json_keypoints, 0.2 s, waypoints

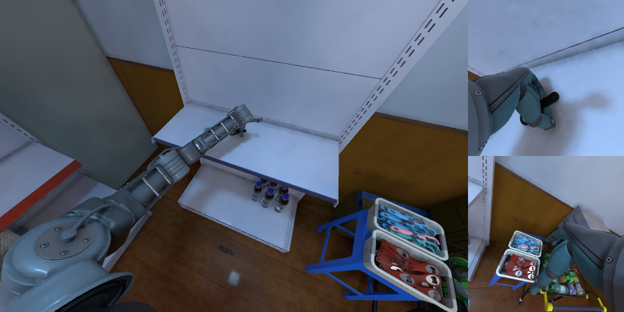R 640 -401 1125, 0 0 -100, 100 0 0, 96, tips 15 -12 123, 21 106 124, 4 106 125, -13 107 122. L 690 493 871, 1 1 -100, -58 -81 -2, 19, tips 16 -21 106, 17 -66 107, 6 -44 74, -10 -40 66. Base. Head 46 52. Camera 212 54 1479, 43 44 -79, 72 -70 0
{"right": {"points": [639.6, -401.3, 1245.1, 581.6, -401.3, 1125.1, 697.6, -401.2, 1125.1], "thumb": [15.0, -12.0, 123.1], "index": [21.1, 105.6, 124.2], "middle": [4.0, 106.3, 125.3], "ring": [-12.5, 106.7, 121.6]}, "left": {"points": [688.6, 491.3, 991.1, 678.6, 477.4, 870.8, 701.0, 508.8, 871.4], "thumb": [16.5, -21.3, 106.5], "index": [17.4, -66.1, 107.5], "middle": [6.1, -43.8, 74.4], "ring": [-9.9, -40.2, 66.1]}, "base": [0.0, 0.0, 0.000], "head": [0.797, 0.909]}

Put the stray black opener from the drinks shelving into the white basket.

{"left": {"points": [688.6, 491.3, 991.2, 678.4, 477.1, 870.8, 701.2, 509.1, 871.5], "thumb": [15.8, -18.6, 106.5], "index": [18.4, -61.1, 107.5], "middle": [6.1, -44.1, 74.0], "ring": [-9.9, -40.2, 66.4]}, "base": [-0.1, 0.2, 0.000], "head": [0.796, 0.909]}
